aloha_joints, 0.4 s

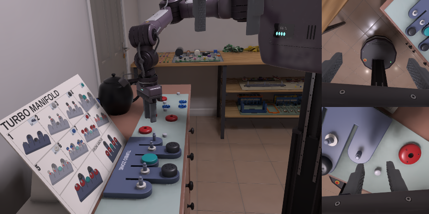R joints 87 73 -102 110 -76 -6 132, 409 -349 100, 1 0 -100, -11 -99 0, 37. L joints 148 9 -131 83 -74 59 151, 505 85 436, 0 0 -100, 0 -100 0, 110. Torso joints 873. Camera 861 425 475, -51 -79 -35, -83 56 -5
[2.575, 0.156, -2.282, 1.443, -1.288, 1.031, 2.632, 1.00, 1.523, 1.275, -1.782, 1.916, -1.325, -0.104, 2.308, 0.33, 0.873]

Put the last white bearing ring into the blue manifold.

[2.575, 0.157, -2.284, 1.442, -1.288, 1.031, 2.631, 1.00, 1.492, 1.546, -1.758, 1.938, -1.318, -0.098, 2.357, 0.33, 0.873]
